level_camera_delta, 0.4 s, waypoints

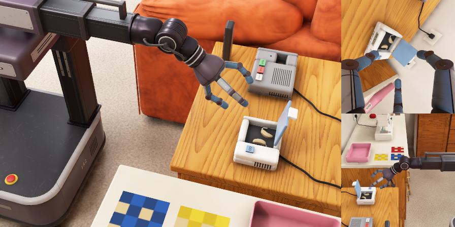R 175 822 838, 73 63 -24, 63 -77 -13, 94, tips 0 -55 147, 47 27 147, -47 27 147. Camera 989, -1 73 68, 100 1 0

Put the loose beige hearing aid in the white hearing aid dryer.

R500500500500500500526t500488500i512507500m488507500
